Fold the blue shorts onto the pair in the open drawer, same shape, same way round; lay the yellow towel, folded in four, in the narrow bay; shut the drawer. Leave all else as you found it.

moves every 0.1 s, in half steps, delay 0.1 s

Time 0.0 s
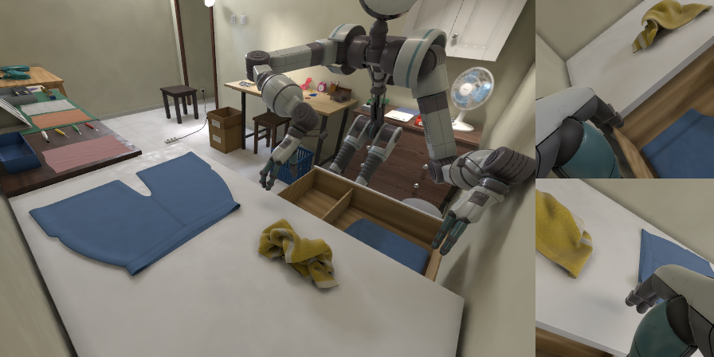C533 R523630442500600499424499435119t521486652i530630654m506630655e492550561 L648633381500600500576500565119t521513652i530370654m506370654e711634484

hold
R484484510 L498484500
R459458526500502500500 L497458503502500498500
R437438539500504498500 L495436503
R434434543502504498500 L493432506502500498500
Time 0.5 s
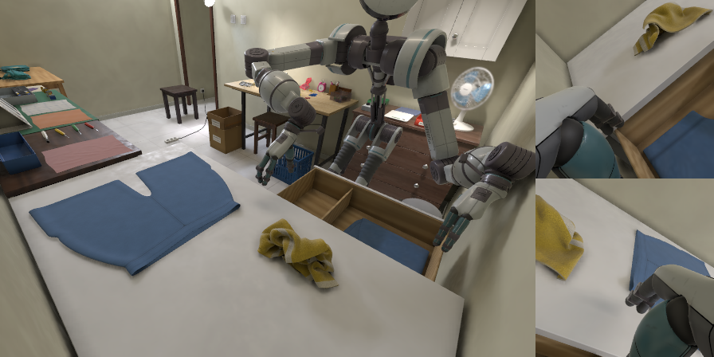C533 R517625445499600499424499435119t521486652i530630654m506630655e490548565 L648628381501600501576499565119t521513652i530370654m506370654e712632482

R436434543502504498500 L495434503
R437434540502504498500 L496434501503500497500e494478456
R437436539502504500500 L496434501e496474454
R435436539502504500500 L495434503503500497500e528458451
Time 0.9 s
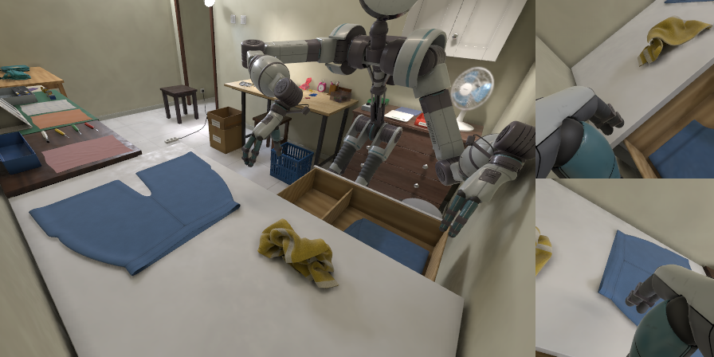C533 R504611454501600500422501438119t521486652i530630654m506630655e485540578 L647614382502600502576497565119t521513652i530370654m506370654e712628473

R435436541502504498500 L495434503e561436450
R436434543502504498500 L495432503502500498500e565428451
R435432541502504500500 L496432501e557426453
R509504494500500500500 L502506498500500500500
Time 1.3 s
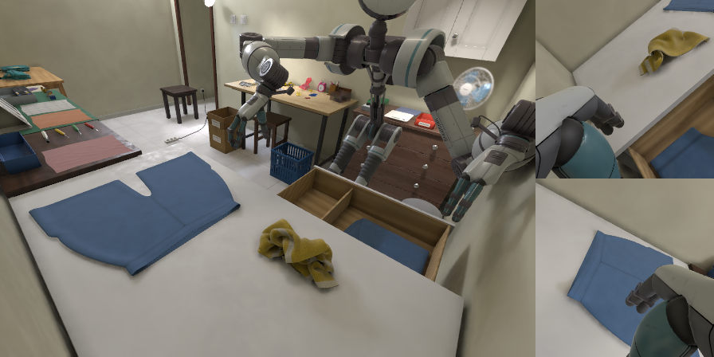C533 R489597464502600500420502440119t521486652i530630654m506630655e482532590 L645602384504600503576495564119t521514652i530370654m506370654e720618464

L500512500
R530534479
hold
hold
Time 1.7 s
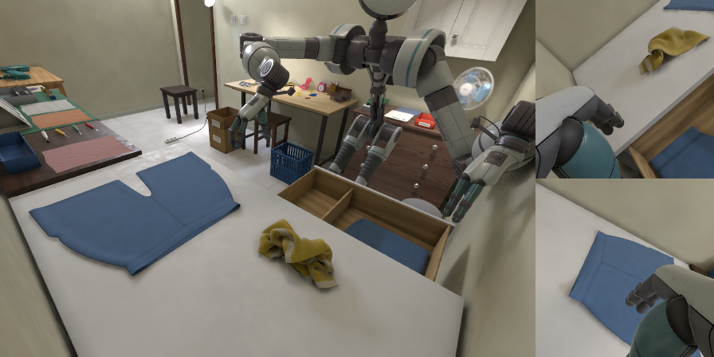C533 R492600462502600500420502439119t521486652i530630654m506630654e482532589 L645603384504600503577495564119t521514652i530370654m506370654e720618464

hold
Le484510501
Le470518503
Le466520501
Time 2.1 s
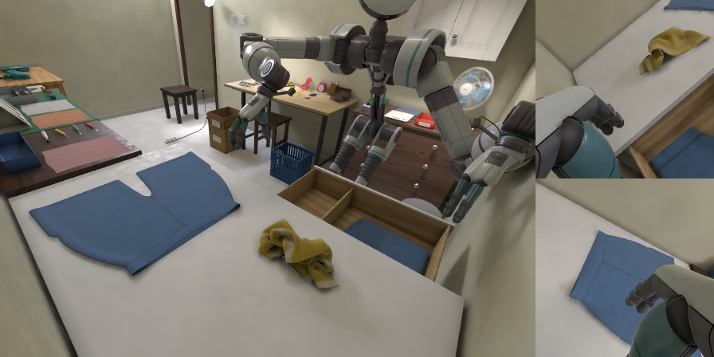C533 R493600461502600500420502439119t521486652i530630654m506630654e482533589 L646603384504600503577495564119t521514652i530370654m506370654e719619464

L498500500
hold
hold
hold
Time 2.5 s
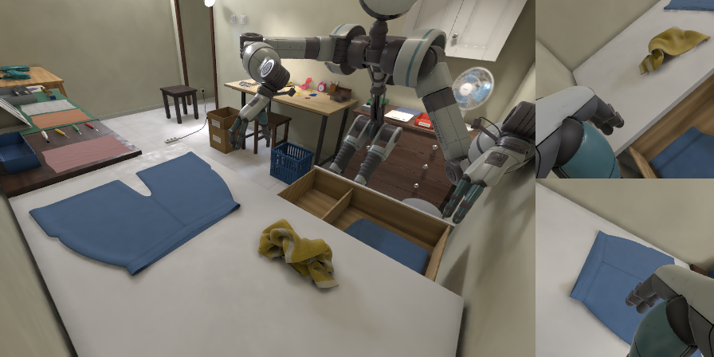C533 R493600461502600500420502439119t521486652i530630654m506630654e482533589 L646603384504600503577495564119t521514652i530370654m506370654e714621465

hold
B502499501
B506495501
B512491503
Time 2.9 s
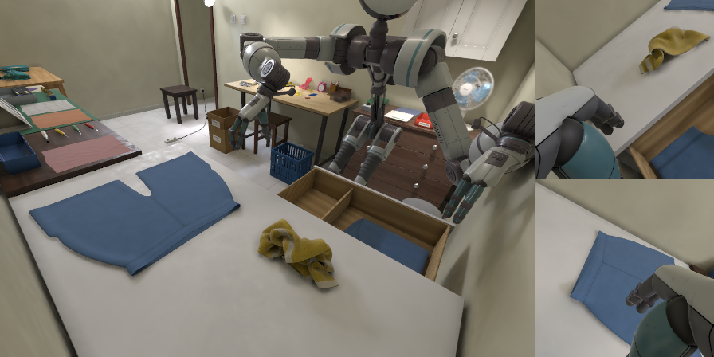C533 R493600461502600500421502439119t521486652i530630654m506630654e482533589 L646604384504600503576495564119t521514652i530370654m506370654e714621464

B518486504
B524482506
B529478506
B533475508
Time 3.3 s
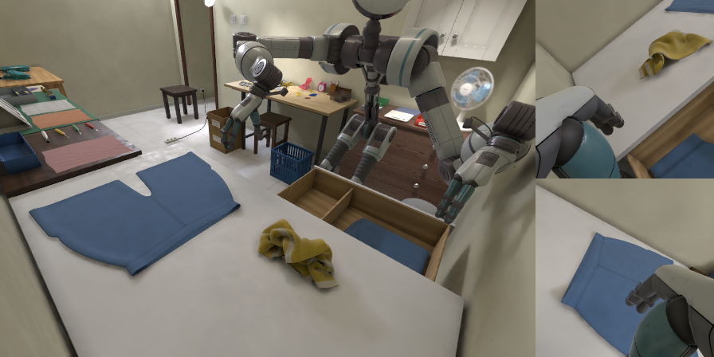C533 R484600458502600500421502438119t521486652i530630654m506630654e473533587 L638603383504600503576495565119t521514652i530370654m506370654e707621465

B537472509
B540469510
B544467510
B547465511
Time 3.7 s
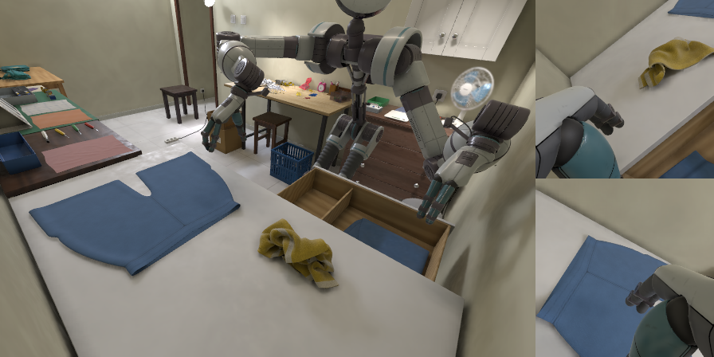C533 R468600453502600500423502436119t521486652i530630654m506630654e454533581 L623604382504600503574495567119t521514652i530370654m506370654e691621465

B549463512
B551461512
B552461512
B552461512
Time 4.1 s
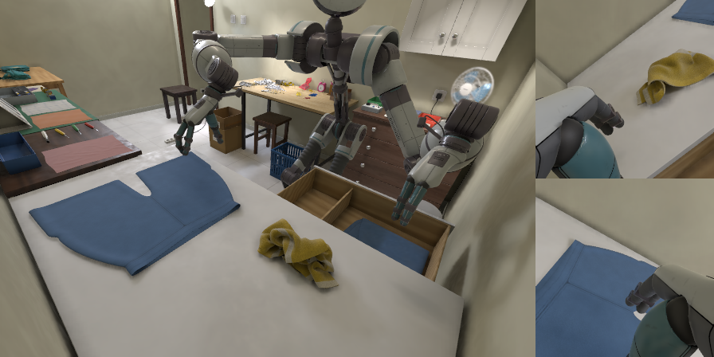C533 R446600445502600501425502434119t521486652i530630654m506630654e429533573 L604604379504600504572495570119t521514652i530370654m506370654e670621465

B552461513
B551461512
B550462512
B547464511
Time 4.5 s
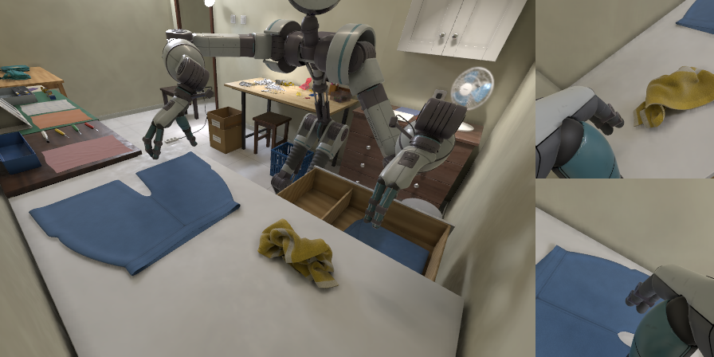C533 R424600436502600501428502431119t521486652i530630654m506630654e402533563 L584604376504600504569495572119t521514652i530370654m506370654e647621464

B545467511
B541469510
B538471509
B533474508
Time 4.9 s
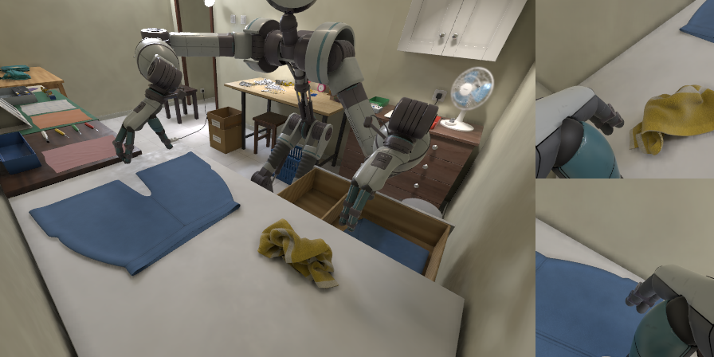C533 R405600428502600501430502429119t521486652i530630654m506630654e379533554 L567604372504600504567495574119t521514652i530370654m506370654e627621462

B529478507
B524482505
B519486504
B513490503
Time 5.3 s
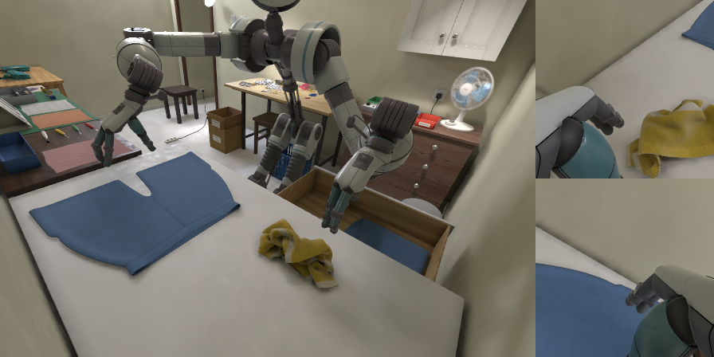C533 R393600422502600501431502428119t521486652i530630654m506630654e364533547 L556604370504600504565495575119t521514652i530370654m506370654e613621461

B508494502
hold
hold
hold
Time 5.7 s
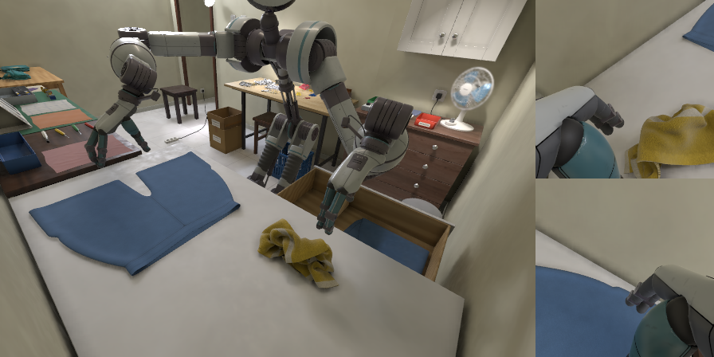C533 R391600421502600501431502427119t521486652i530630654m506630654e359533545 L554604369504600504565495576119t521514652i530370654m506370654e609621460

hold
hold
hold
hold
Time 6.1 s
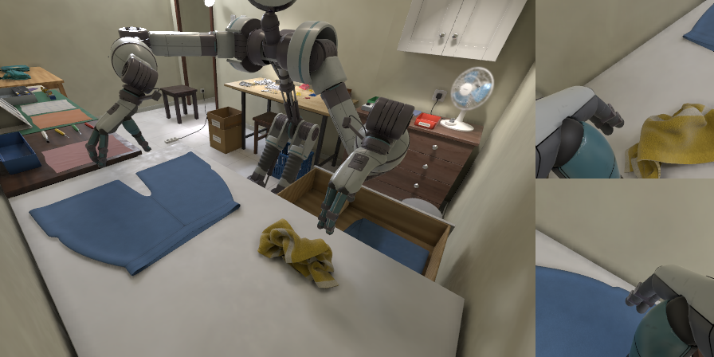C533 R391600421502600501431502427119t521486652i530630654m506630654e359533545 L554604369503600504565495576119t521514652i530370654m506370654e609621461

hold
R483504498t500501500i500499500m500499500 L464504496t500499500i500501500m500501500e523480491
R464510496t500504501i500496501m500495500 L426508492t500496501i500504501m500505500e516476480
R452516494500498500500t500507501i500493501m500492500 L408510490498500500500t500493501i500507501m500508500e490488472
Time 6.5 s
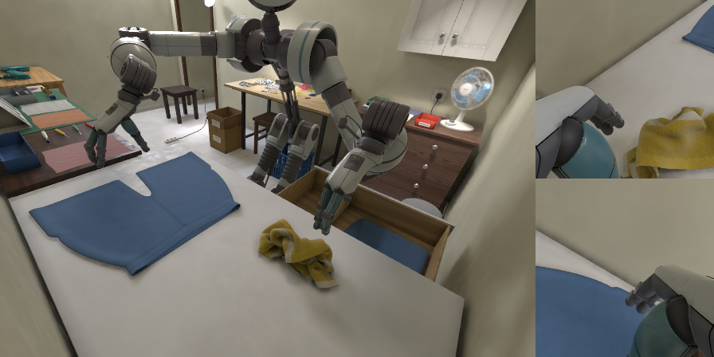C533 R389600421502600501431502427119t522487652i530628654m506630654e359533545 L550604369503600504565495576119t522513652i530372654m506370654e611620460

R452516494t500509501i500491501m500490500 L406510490t500491501i500509501m500510500
R454516494t500510500i500490500m500490500 L406510490t500490500i500510500m500510500
R456510493t500511500i500490500m500490500 L408510490498500502500t500489500i500510500m500510500
R456512495498498500500t500511500i500490500m500489500 L410510491t500489500i500510500m500511500
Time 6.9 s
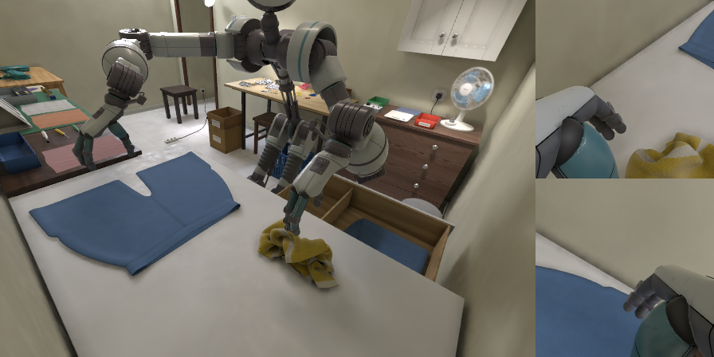C533 R379603420502600501432502427097t522499653i530616655m506617654e358534548 L530606367504600504565495576097t522501653i530384655m506383654e606618453

R454512496t500511500i500490500m500489500 L410510491t500489500i500510500m500511500
R454514496t500511500i500490500m500489500 L408510492498500502500t500489500i500510500m500511500e441510474
R454514496t500511500i500490500m500489500 L408512492t500490500i500510500m500505500e438512477
R456514493500498502500t500510500i500489500m500489500 L408512492t500495500i500503500e438508477
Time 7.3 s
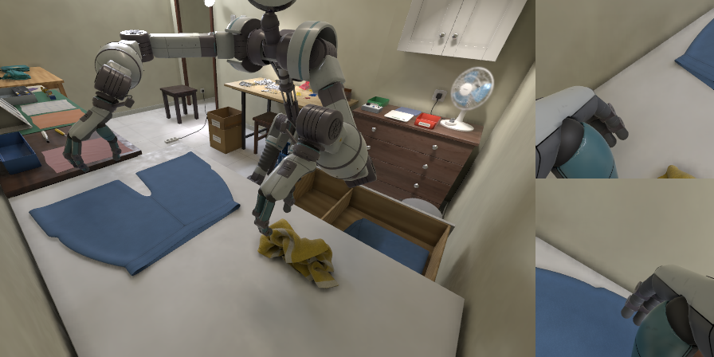C533 R370606419502600501433502426070t522513653i530603655m506603654e358536550 L511609365503600503565496576070t522487653i530397655m506397654e595619446

R456512493t500501500i500499500m500499500 L410510489496500501500t500501500m500501500e438504477
R456512493t500509499i500494499m500497499 L410510491t499500500i500502500m500505500
R454514496498500500500t499500500i500497500m500497500 L408510492498500502500t500497500m500501500
R454514496t500503500i500496500 L408510492498500502500t500486499i500509499m500503499
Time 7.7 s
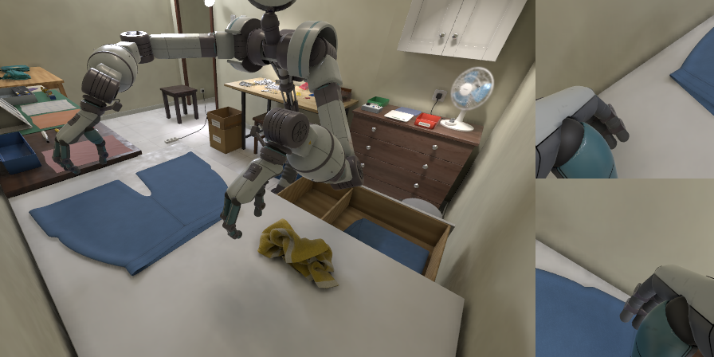C533 R360609417501600501434502425054t522521653i530595654m506597654e358537550 L493611363503600502565497576064t521485653i530400655m506400655e582620441

R454514496498498500500t500504500i500497500m500499500 L408510492t500498500i500501500m500502500
R456512493t501514498i500492498m500497499 L410510491
R456512493t500501500i500501500m500499500 L410510491498500502500
R456512493t500496501i500503501 L410510491
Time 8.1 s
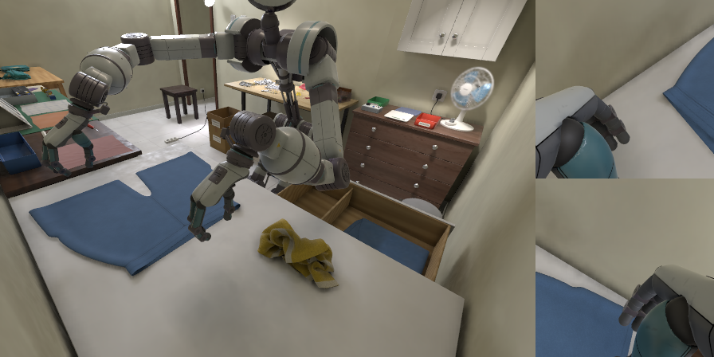C533 R351611416501600500434501425041t522529652i530589654m506593654e358539551 L473613362502600502565497576058t521481653i530403655m506402654e568619437

R454514496498498502500i500504501 L410512491
R454514496 L410510491497500503500
R454514496t500499500 L408510492
R456512495 L408510494
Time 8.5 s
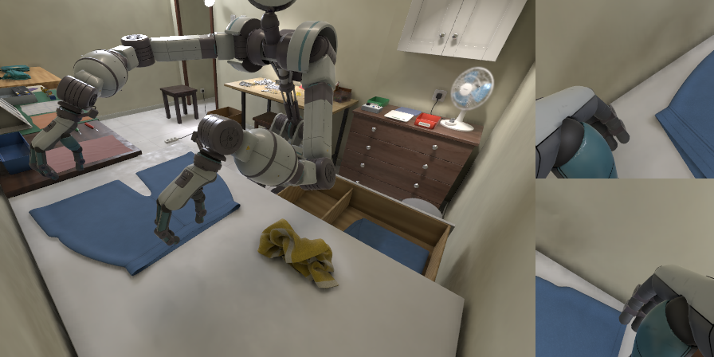C533 R341614415501600500435500424049t522523654i530593655m506593654e358540550 L454615360501600501565499576059t521482653i530402655m506402654e553618434

R456512495 L410510491
R456514493500498502500 L410512491
R458512495 L416510492
R473508498 L446506496496500501500
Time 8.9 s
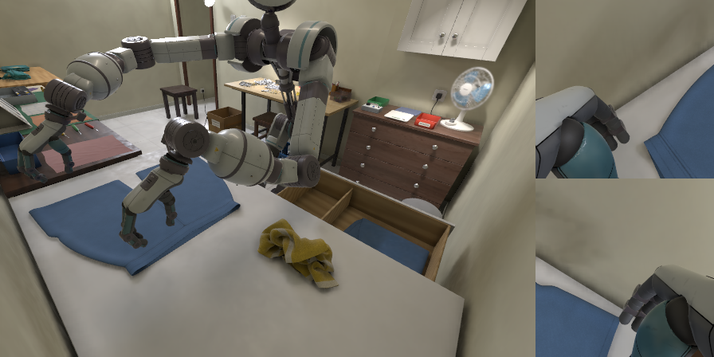C533 R331617414500600501436500423050t522523653i530593655m506593654e359542548 L435617358501600501565499576059t521482653i530402655m506402654e538615433

L481502498
R502498500
hold
hold
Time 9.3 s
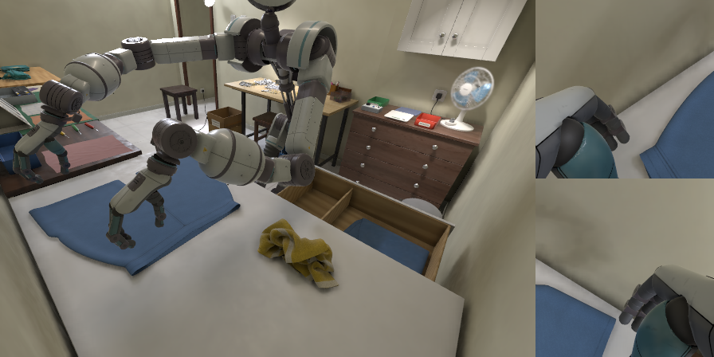C533 R329617414500600500436500423050t522523653i530593655m506593654e359543547 L431618358500600500565500576059t521482653i530402655m506402654e533614433

hold
R498504500 L498502500
hold
hold
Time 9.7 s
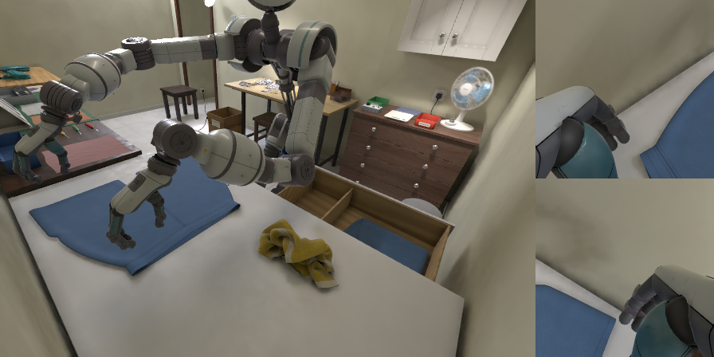C533 R329618414500600500436500423050t522523653i530593655m506593654e359543547 L431618358500600499565500576059t521482653i530402655m506402654e533614433

hold
R497516486 L489516494
R492532473 L477532491
R490544465 L473542488
R488540466 L475540487
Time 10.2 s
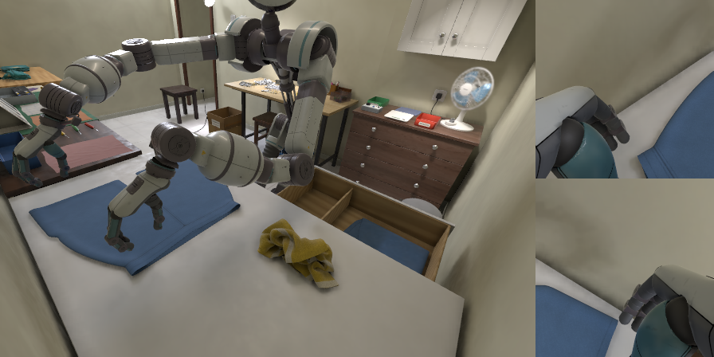C533 R329621411500600500436500423050t522523653i530593655m506593654e361545544 L429621357500600500565500576059t521482653i530402655m506402654e531615434

R491538467 L475538489
R491536469498500500500 L474538491
R491536467 L474538491
R491538469 L476540491
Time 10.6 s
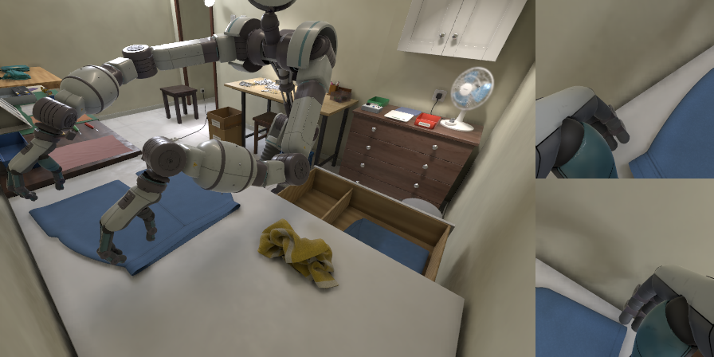C533 R326629404500600500436501423050t522523653i530593655m506593654e365550535 L423629354500600500565500576059t521482653i530402655m506402654e528615435

R496536480 L484534493
R498528492 L495528497
R498524500 L500524500
R500524502 L500524502
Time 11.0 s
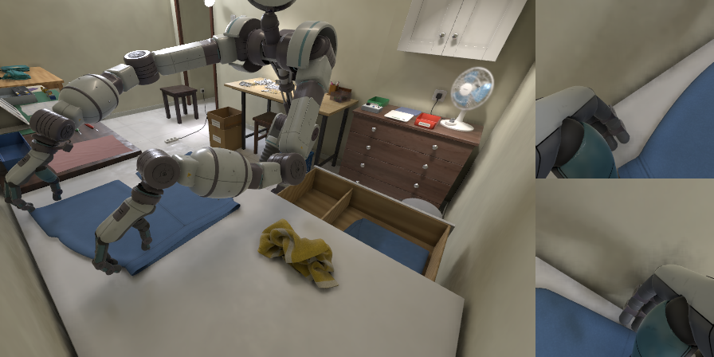C533 R325636400500600500436500423050t522523653i530593655m506593654e369554529 L420636353500600500564500576059t521482653i530402655m506402654e525615436

R500526502 L500526502
R502524500 L500526500
R502516498 L500516500
hold
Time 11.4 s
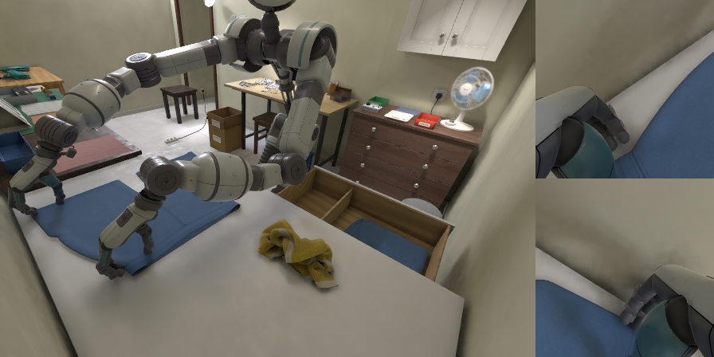C533 R325642400500600500436500423050t522523653i530593655m506593654e370557528 L420642353500600500565500576059t521482653i530402655m506402654e526617437

hold
R498500502
hold
hold
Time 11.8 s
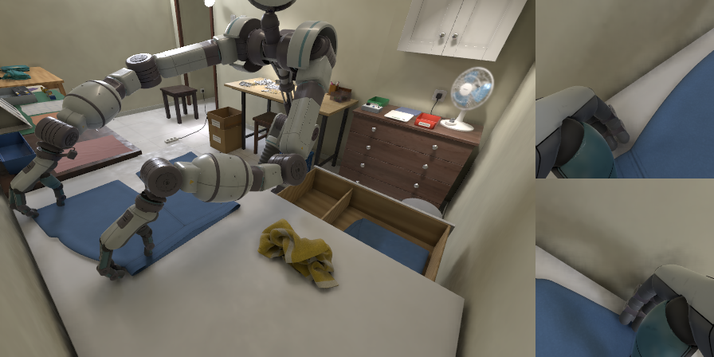C533 R325642400500600500436500423050t522523653i530593655m506593654e370557528 L420642353500600500565500576059t521482653i530402655m506402654e526617438

hold
R500498500
hold
hold
hold
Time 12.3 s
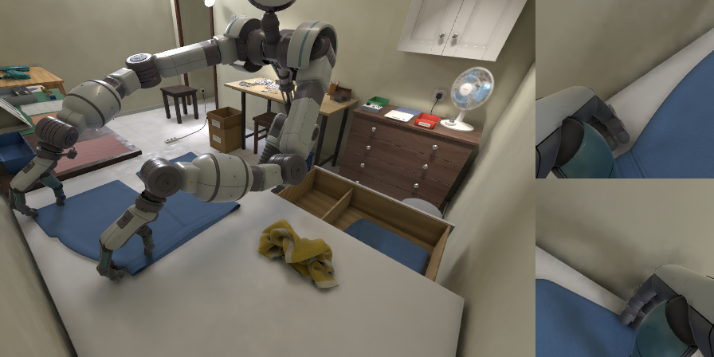C533 R325642400500600500436500423050t522523653i530593655m506593654e370557528 L420642353500600500564500576059t521482653i530402655m506402654e526617438

R500504500 L500504500
R500506500 L500508500
R500508500 L500512500
R500508500 L500510500
hold
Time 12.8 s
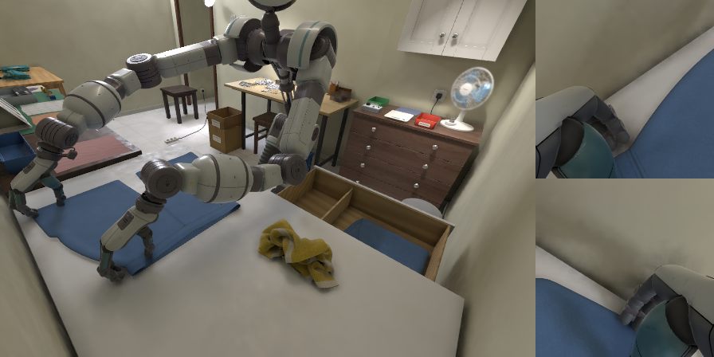C533 R325642400500600500436500423050t522523653i530593655m506593654e370557528 L420643353500600500564500576059t521482653i530402655m506402654e526617438

hold
Rt500502500i500498500m500499500 Lt500499500i500502500m500502500
R500504500t500505500i500495500m500496500 L500506498t500496500i500506500m500505500
Lm500505500
Rt500505500i500495500m500496500 Lt500496500i500506500m500505500
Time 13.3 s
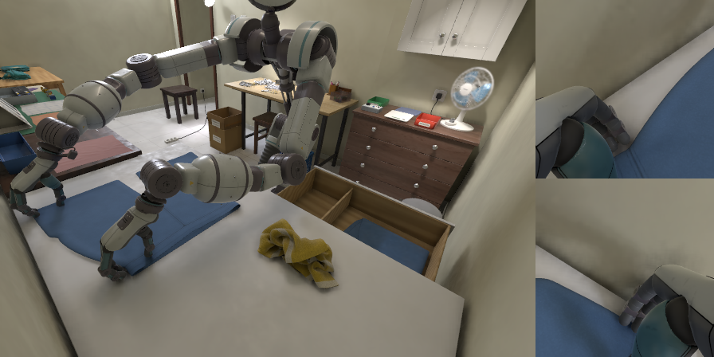C533 R325642400500600500436500423045t522525653i530590655m506590654e370557528 L420643353500600500564500576055t521481653i530406655m506405654e526617438

Rt500505500i500495500m500496500 Lt500495500i500506500m500505500
Rt500505500i500495500m500496501 Li500506500m500505500
Rt500505500i500495500m500496501 Lt500495500i500507500m500505500
Rt500506500i500495500m500495500 Lt500495500i500507500m500505500
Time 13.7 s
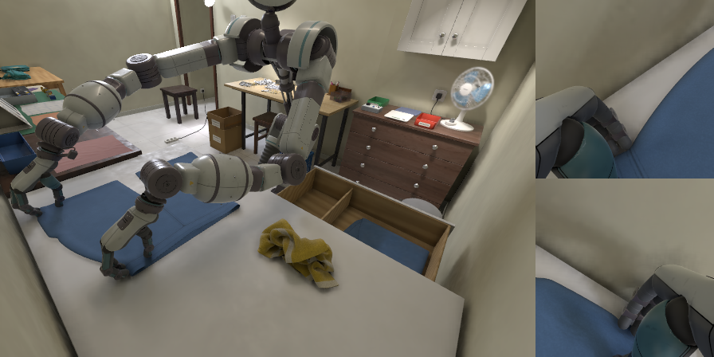C533 R325642400500600500436500423036t522529654i529584655m506586655e370557528 L420643353500600500564500576046t521479653i530413655m506412654e526617438

R498506500t499506500i500494500m500494500 Lt500494500i500507500m500505500
Rt499507500i500494500m500495500 Lt500494500i500507500m500505500
Rt499507499i500494500m500495500 Lt500494500i500507500m500505500
Rt500508499i500494500m500495500 Lt500493500i500507500m500505500
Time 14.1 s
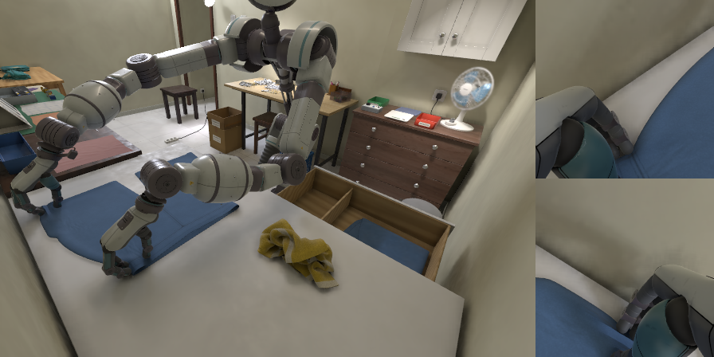C533 R325642400500600500436500423024t522534654i529577655m506579655e370557528 L420643353500600500564500576035t521475654i530422655m506418655e526617438

Rt500507499i500494500m500495500 Lt500493500i500508500m500505500
Ri500494500m500495500 Lt500492499i500508499m500505500
Rt499506500i500493500m500495500 Lt500492499i500508499m500505500
Ri500493500m500495500 Lt500492500i500508500m500505500
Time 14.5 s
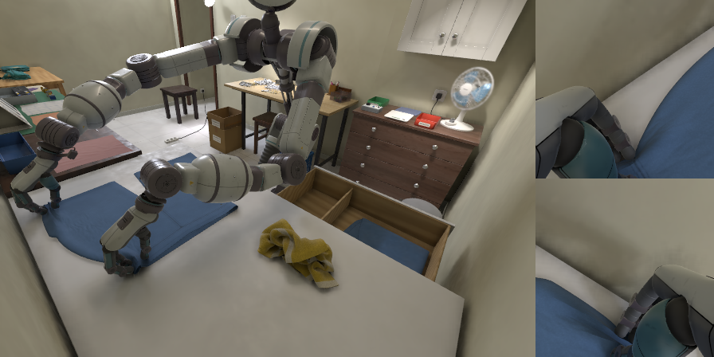C533 R325642400500600500436500423012t522539654i529570655m506573655e370557528 L420643353500600500564500576022t522470654i530431655m506424655e526617438

Rt499506500i500492500m500495500 Lm500505500
Rt499502499i500492499m500495500 Lt500493500i500506499m500505500
Ri500497499m500495500 Lt499491499m500505500
Rm500494500 Lt499491499m500506500
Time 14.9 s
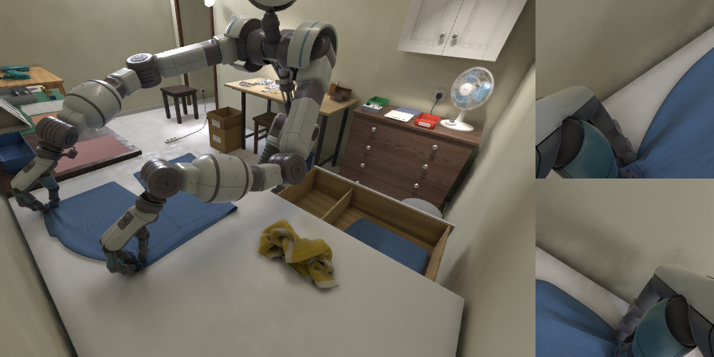C533 R325642400500600499436500423006t522539654i530564655m506567655e370557528 L420643353500600500564500576010t522464654i530437655m506430655e526617438

Rm500495500 Lt499497499m500506499
Rt501514497i500491497m500498498 Lm500506499
Rt502523493i499484494m500496496 Lt500492498i500505498m500502499
Rt503531489i499480491m500493495 Lt501482496i499511496m500503498
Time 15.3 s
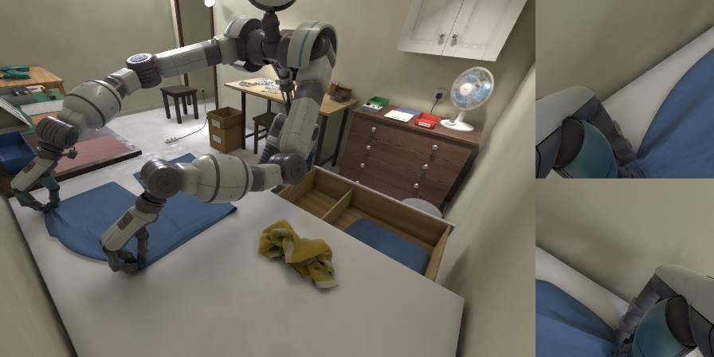C533 R325642400500600500436500423002t522541654i530564655m506563654e370557528 L420643353500600500564500576005t522463654i530438655m506437655e526617438

Lt502472491i499516493m500506496
Lt502470490i499519492m500507496
hold
Ri503480492
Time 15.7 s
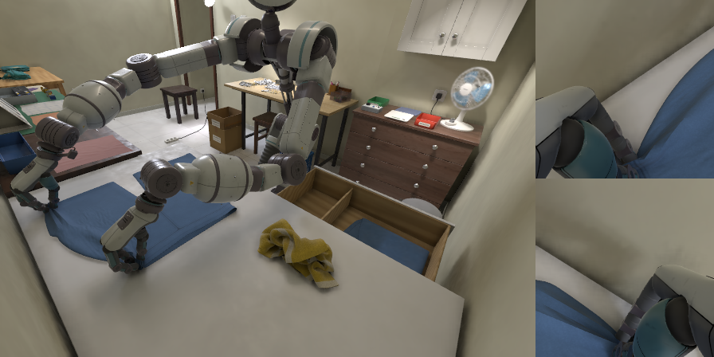C533 R325642400500600500436500423000t521543653i525564655m505562653e370557528 L420643353500600500564500576002t521460654i528438655m505437653e526617438

Rt503528490 Lt504471490m501507497
Lt504470490
hold
Ri498480491
Rt501528489 Lm501507496
hold
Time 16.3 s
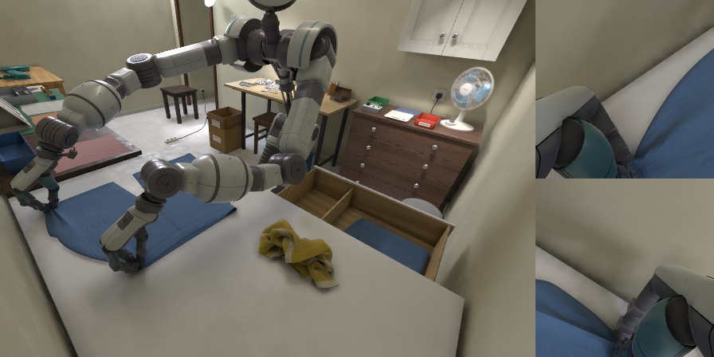C533 R325642400500600500436500423000t523543654i532563655m506560652e370557528 L419643353500600500565500576001t520460654i526438654m506438654e526617438

hold
R503492505m501495498 L504498501
R508476510498500502500 L507488503498500502500
R511462512 L507480505
R511456514497500503500 L508476507497500503500m500507497
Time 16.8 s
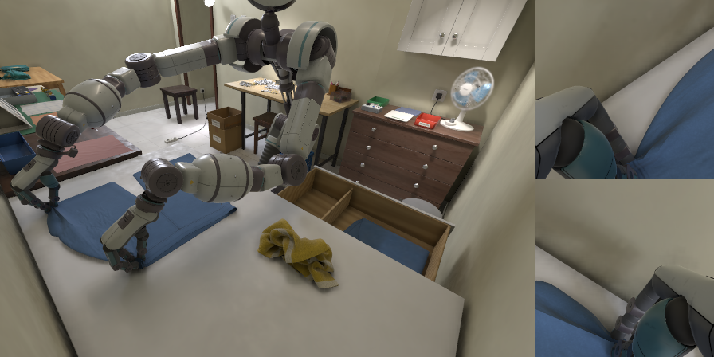C533 R326640401500600499436499424000t523544653i533563655m506560653e368556530 L420642353499600499564501576001t520460654i526438654m506438653e527617438

R511456514 L506476507
R511462514498500500500e483472524 L508480508496500501500
R516460517497498503500 L508478510497500503500t504470489
R523458528497498503500 L514480515497500503500
